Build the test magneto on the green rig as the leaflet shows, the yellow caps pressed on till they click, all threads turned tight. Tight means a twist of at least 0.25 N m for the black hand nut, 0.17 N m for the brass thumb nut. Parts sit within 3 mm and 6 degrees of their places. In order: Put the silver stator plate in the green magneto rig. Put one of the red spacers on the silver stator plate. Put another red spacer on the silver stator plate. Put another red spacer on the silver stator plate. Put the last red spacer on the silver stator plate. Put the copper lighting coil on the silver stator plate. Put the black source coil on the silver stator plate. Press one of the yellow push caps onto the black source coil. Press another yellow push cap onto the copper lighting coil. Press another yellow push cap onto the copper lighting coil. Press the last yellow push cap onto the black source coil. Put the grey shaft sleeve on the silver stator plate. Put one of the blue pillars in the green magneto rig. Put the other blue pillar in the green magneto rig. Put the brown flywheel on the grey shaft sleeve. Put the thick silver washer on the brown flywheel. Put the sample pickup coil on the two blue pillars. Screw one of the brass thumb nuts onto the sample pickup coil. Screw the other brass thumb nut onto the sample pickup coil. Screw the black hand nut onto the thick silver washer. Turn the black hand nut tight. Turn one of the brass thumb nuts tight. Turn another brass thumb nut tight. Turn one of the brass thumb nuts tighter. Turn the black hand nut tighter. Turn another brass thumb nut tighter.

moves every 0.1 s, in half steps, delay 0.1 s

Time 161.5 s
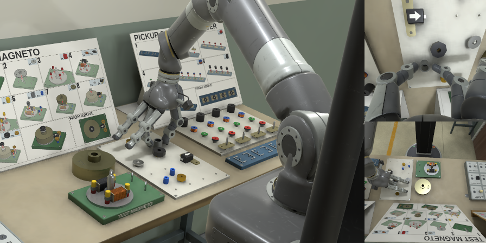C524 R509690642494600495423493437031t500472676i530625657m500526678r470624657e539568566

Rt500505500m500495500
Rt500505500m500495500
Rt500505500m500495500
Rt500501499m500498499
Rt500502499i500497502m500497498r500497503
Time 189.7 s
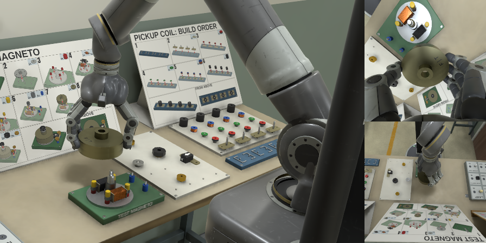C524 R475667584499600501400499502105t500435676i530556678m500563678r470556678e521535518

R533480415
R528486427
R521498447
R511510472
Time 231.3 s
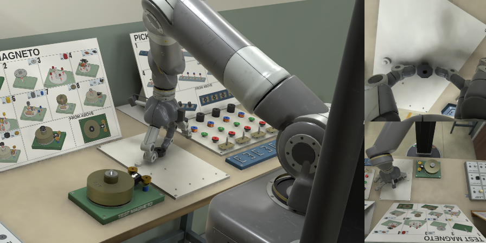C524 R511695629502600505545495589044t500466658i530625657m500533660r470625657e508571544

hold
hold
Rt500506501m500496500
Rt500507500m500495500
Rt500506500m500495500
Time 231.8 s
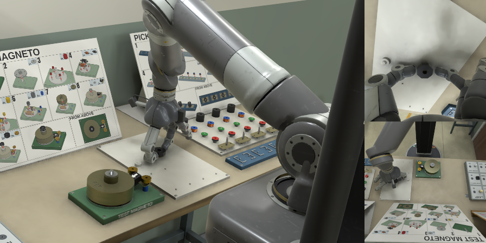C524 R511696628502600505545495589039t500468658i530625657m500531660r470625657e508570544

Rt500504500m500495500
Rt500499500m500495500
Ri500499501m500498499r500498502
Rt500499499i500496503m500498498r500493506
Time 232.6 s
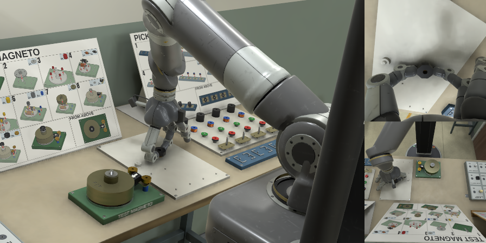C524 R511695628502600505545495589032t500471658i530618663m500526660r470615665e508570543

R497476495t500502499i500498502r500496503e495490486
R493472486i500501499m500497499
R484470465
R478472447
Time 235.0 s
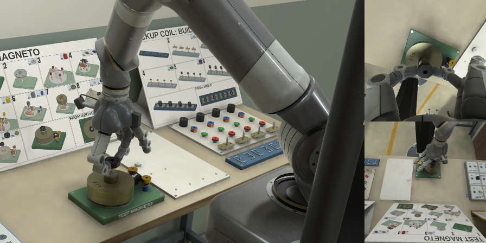C524 R483674564502600505545495589032t500471657i530613667m500526660r470611667e506543488

R500514498
R500512500
hold
hold
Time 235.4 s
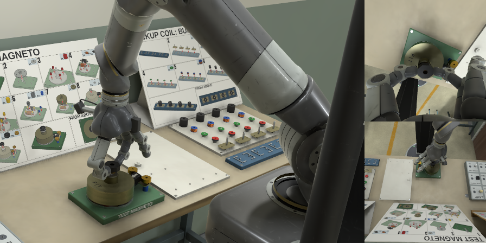C524 R483676564502600505545495589031t500471657i530613667m500526660r470611667e505544489

hold
R500500498500524500500
R500500498500550500500e477524478
R500500498500564500500
R500500500500570500500
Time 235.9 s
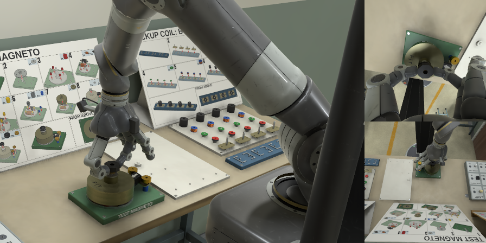C524 R483676564504600504565495576032t500471657i530613667m500526660r470611667e501548485

R500500500500572500500
R500500500500572500500
R500500500500566500500
R500500500500556500500
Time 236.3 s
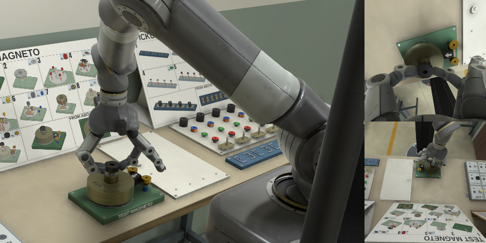C524 R483676564505600502595495530032t500471657i530613667m500526660r470611667e496555481

R502500500500534500500
hold
hold
hold
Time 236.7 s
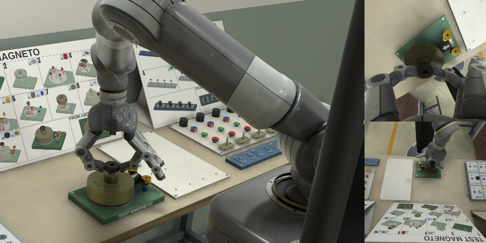C524 R483676564505600501599495510032t500471657i530613667m500526660r470611667e494557480

R500500500
Rt500501500i500502499m500498499
Rt500499500i500501500m500499500
Rt500498500m500502500
Rt500497500m500503500
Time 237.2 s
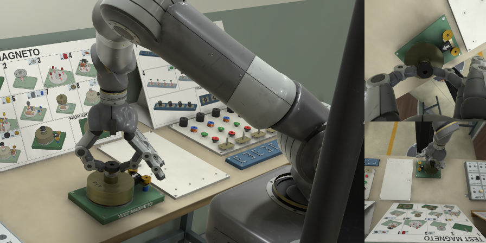C524 R483676564505600501599495510034t500470657i530613667m500527661r470611667e494557480

Rt500496500m500504500
Rt500496500i500504497m500505500r500504497
Ri500507494r500508494
Ri500509492r500510492
Ri500508493r500509493
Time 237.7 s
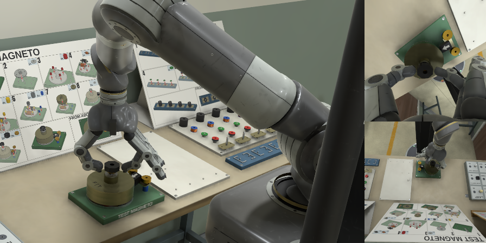C524 R483676564505600501599495510043t500466657i530616665m500532661r470616664e494557480

Ri500509492
R500490500i500507494r500503497e501500496
R500472500i500503497r500501499e508490492
R500460500i500505496e515482491
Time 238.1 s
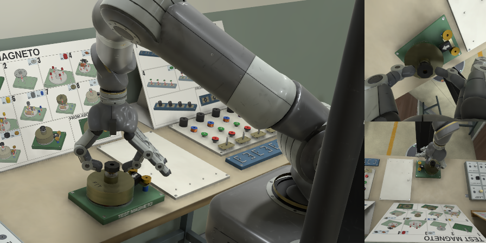C524 R483674564505600501599494510044t500465657i530620661m500533661r470623658e495556479

R502456500e516478494
R502468500i500505496e511484497
R500486500i500504496e504494499
Ri500502498
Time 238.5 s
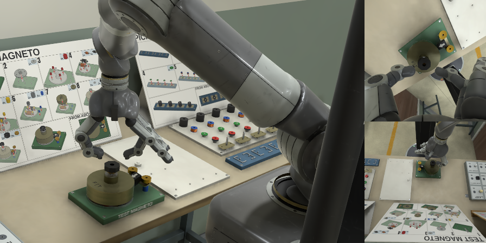C524 R483667564505600501599495510044t500465657i530623659m500533661r470624657e498553477

hold
R500500500
Rt500498503m500502502
Rt500486513m500514511
Rt500465520m500535518
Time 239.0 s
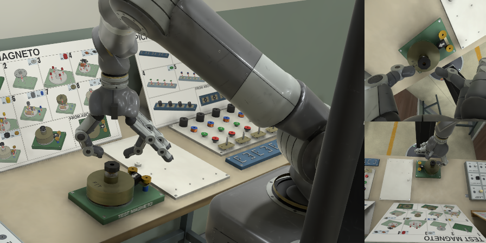C524 R483667564505600501599495510047t500464659i530625657m500534662r470624657e497553477

Rt500453516m500543515
Rt500458506m500536506
Rm500522500
Rt500488497m500512498
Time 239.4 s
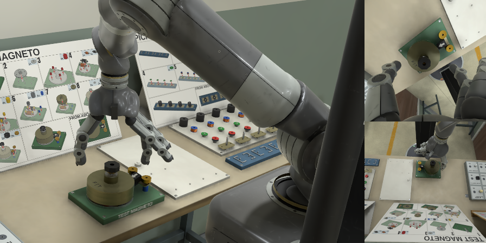C524 R483667564505600501599495510145t500414678i530625657m500583680r470624657e497553477

Rt500496498m500505499
hold
R491504502
R474510506
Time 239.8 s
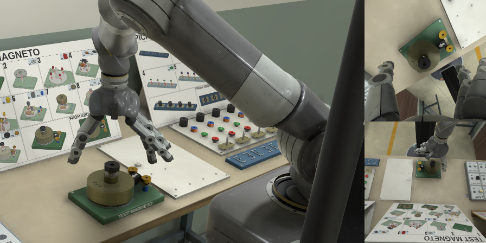C524 R483667564505600501599495510152t500408676i530625657m500591678r470624657e497553478

R454518511t500499500
R438526516
R438526516
R451520515500500502500
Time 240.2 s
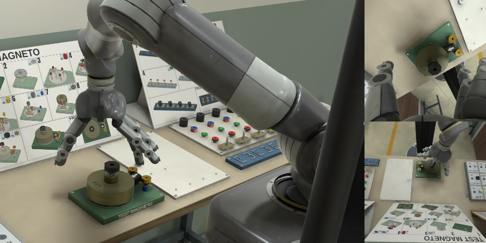C524 R472671567506600500599494510152t500407676i530625657m500591678r470624657e492561481

R469512507
R487504503
hold
hold
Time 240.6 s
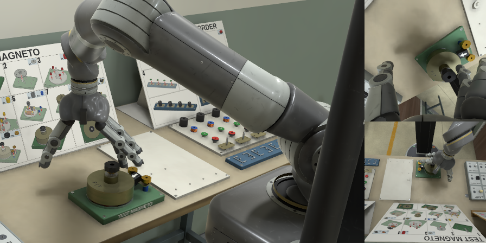C524 R466673568505600500599495510152t500407676i530625657m500591678r470624657e490563483

R499502479
R496504458
R492504449
R485502451
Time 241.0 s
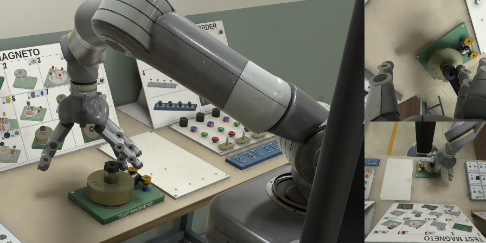C524 R466674563505600500599495511152t500407676i530625657m500595676r470624657e492562477

R470500462m500493503
R456500477m500491504
R454500503m500490504
R459500525m500489504
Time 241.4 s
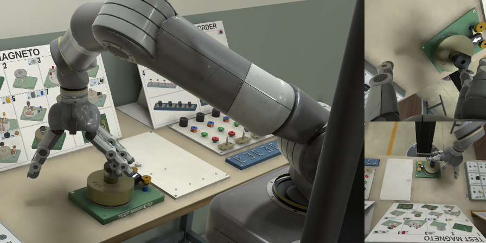C524 R459674556505600500599495509152t500407676i530625657m500595676r470624657e491564474

R473500543m500491503
R490500557m500492503
R513502555m500499501
R530498538m500502500e499500522
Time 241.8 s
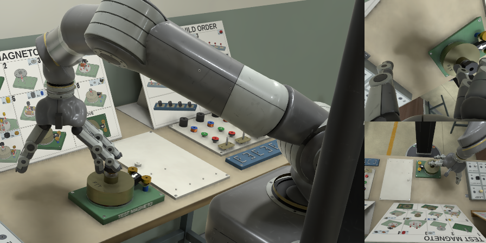C524 R455674564506600500599494509152t500407676i530625657m500583681r470624657e488567482

R541498516m500506498e505490503
R546500497m500508497
R541500475m500513495
R529500456500504500500m500516494
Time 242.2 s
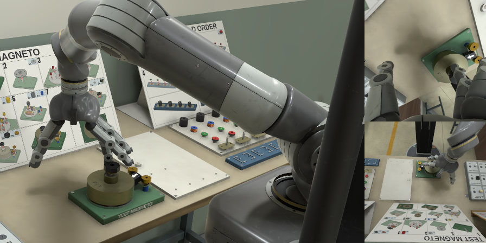C524 R463674568505600501599495512149t500407676i530625657m500579682r470624657e490564482

R508500440m500512495
R489500446m500503499
R470500464m500498501
R460500480m500495503
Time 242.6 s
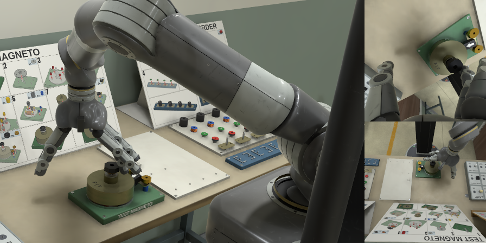C524 R464674558505600501599495511152t500407676i530625657m500599674r470624657e492562473

R456500502m500493504
R457500523m500490505
R471500542m500487505
R490500559m500487505
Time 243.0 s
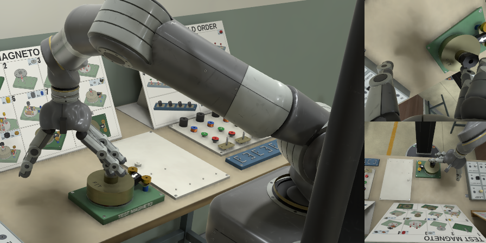C524 R455674557505600500600495506152t500407676i530625657m500597676r470624657e489567476

R515502565m500492503
R534500547m500501500
R543496517m500505498
R545498492m500508497
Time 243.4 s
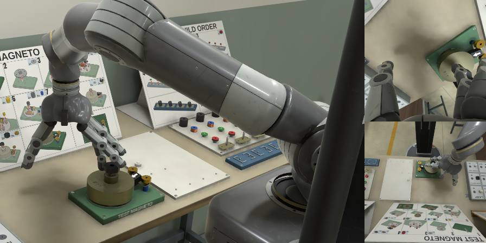C524 R459674568505600500599495509151t500407676i530625657m500581682r470624657e489565483

R538502472m500512496e509484471
R527502455m500516495e509488461
R510500441m500513495e509492457
R489498446
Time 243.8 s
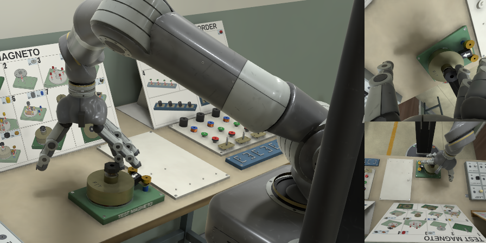C524 R466674563505600501599495512152t500407676i530625657m500596676r470624657e492562477

R470500462m500498501
R460502480m500495502
R456500504m500493503
R459500523m500490504
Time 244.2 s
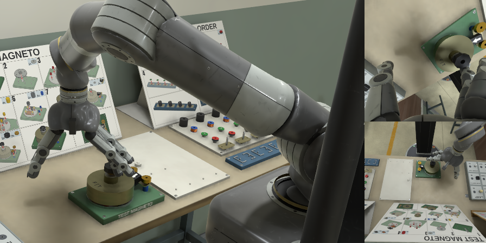C524 R459674556505600501599495510152t500407676i530625657m500600674r470624657e491564473

R473500543m500489505
R492500560m500489504
R515502563m500494502
R532500545m500502499
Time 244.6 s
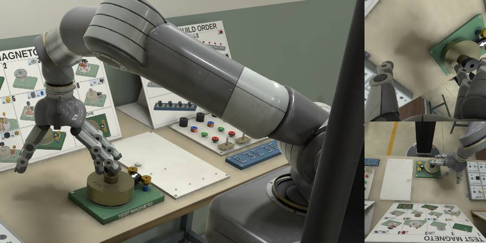C524 R455674564506600500600494507152t500407676i530625657m500582681r470624657e488567481

R543498517m500507498
R547500495m500511497
R539500475m500514496
R529500456m500517494
